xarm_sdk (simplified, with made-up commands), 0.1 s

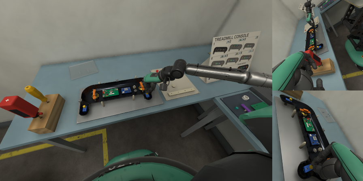R 437 -187 71, 0 0 -100, 72 69 0, 0, tips 15 43 124, 23 49 125, 6 48 124, -10 43 56, -22 41 51. L 342 459 223, -1 0 -100, -26 97 0, 16, tips 17 -25 107, 17 -68 108, 6 -43 74, -10 -41 66, -21 -39 59. Base. Head -15 47. Camera 116 -21 516, 59 -17 -79, -25 -97 2
right.set_servo_cartesian([436.6, -187.0, 71.3, 180.0, 0.1, 133.8])
right.set_gripper_position(0)
right.move_thumb(15.0, 42.5, 123.7)
right.move_index(23.2, 49.2, 125.4)
right.move_middle(5.7, 48.2, 124.4)
right.move_ring(-10.1, 42.6, 55.8)
right.move_little(-22.0, 41.5, 50.7)
left.set_servo_cartesian([341.6, 459.4, 223.1, -180.0, -0.4, -165.1])
left.set_gripper_position(138)
left.move_thumb(17.1, -25.2, 106.8)
left.move_index(17.1, -68.4, 107.6)
left.move_middle(6.2, -43.3, 73.7)
left.move_ring(-9.7, -40.6, 66.3)
left.move_little(-20.9, -38.7, 59.4)
base.move(0.0, 0.0, 0.0)
head.move(-14.8, 46.7)

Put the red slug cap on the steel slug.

right.set_servo_cartesian([436.7, -187.0, 80.0, 179.9, 0.1, 133.9])
right.move_thumb(17.0, 54.8, 119.1)
right.move_index(21.5, 43.3, 123.1)
right.move_middle(5.3, 43.7, 122.2)
right.move_ring(-10.7, 42.2, 56.2)
right.move_little(-21.7, 41.5, 50.6)
left.set_servo_cartesian([341.8, 459.7, 222.6, -180.0, -0.4, -165.1])
left.set_gripper_position(135)
left.move_thumb(17.1, -25.3, 106.8)
left.move_index(16.7, -68.4, 107.5)
left.move_middle(6.2, -43.3, 73.9)
left.move_ring(-9.8, -40.7, 66.4)
left.move_little(-20.6, -38.6, 59.3)
base.move(-0.1, 0.0, 0.0)
